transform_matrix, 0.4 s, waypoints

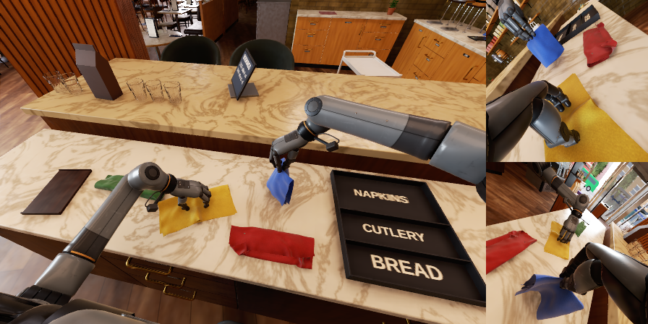R 586 -24 165, -1 -1 -100, -18 98 -1, 0, tips 16 40 124, 24 53 126, 6 52 125, -13 48 121. L 472 261 18, 3 -3 -100, -47 88 -4, 50, tips 17 -13 124, 26 -79 125, 6 -80 125, -16 -81 121. Base. Head 12 46. Camera 127 14 644, 68 14 -72, 20 -98 0
right matrix: -0.984 -0.181 -0.007 0.586 -0.181 0.983 -0.015 -0.024 0.010 -0.013 -1.000 0.165; gripper: 0.000; thumb: 0.016 0.040 0.124; index: 0.024 0.053 0.126; middle: 0.006 0.052 0.125; ring: -0.013 0.048 0.121
left matrix: -0.883 -0.469 0.030 0.472 -0.470 0.882 -0.031 0.261 -0.012 -0.041 -0.999 0.018; gripper: 0.050; thumb: 0.017 -0.013 0.124; index: 0.026 -0.079 0.125; middle: 0.006 -0.080 0.125; ring: -0.016 -0.081 0.121
base: 0.000 0.000 0.000
head: 0.201 0.799

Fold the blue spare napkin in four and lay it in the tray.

right matrix: -0.984 -0.180 -0.009 0.587 -0.180 0.983 -0.016 -0.023 0.012 -0.014 -1.000 0.164; thumb: 0.021 0.072 0.109; index: 0.022 0.032 0.116; middle: 0.006 0.042 0.120; ring: -0.012 0.049 0.121
left matrix: -0.883 -0.468 0.030 0.471 -0.469 0.882 -0.045 0.262 -0.005 -0.054 -0.999 0.009; gripper: 0.036; thumb: 0.017 -0.016 0.124; index: 0.025 -0.068 0.125; middle: 0.006 -0.069 0.125; ring: -0.015 -0.068 0.121
